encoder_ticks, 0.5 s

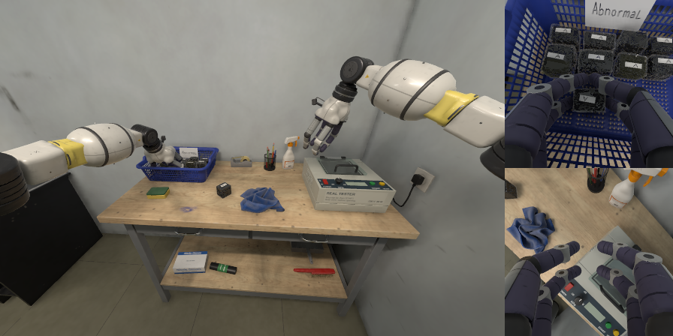R joints 108 31 -87 59 -79 91 -101, 936 -326 260, 23 21 -95, 67 -75 0, 35, tips 29 -30 235, 29 30 234, -29 30 234, -29 -30 234. L joints 101 30 -111 48 -84 52 -69, 1127 491 46, 57 1 -82, 2 -100 0, 0, tips 29 12 234, 29 -13 234, -29 -45 234, -29 47 234. Torso joints 565. Camera 162 -2 558, 88 -2 -47, -2 -100 0
3279,2398,1059,2718,1150,3081,894,35,29,-30,235,29,30,234,-29,30,234,-29,-30,234,3196,2387,782,2594,1087,2639,1267,0,29,12,234,29,-13,234,-29,-45,234,-29,47,234,565

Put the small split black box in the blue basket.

3279,2398,1059,2718,1150,3081,894,35,29,-30,235,29,31,234,-29,30,234,-29,-30,234,3196,2386,782,2592,1088,2641,1265,89,29,57,234,29,-58,234,-29,-57,234,-29,57,234,565
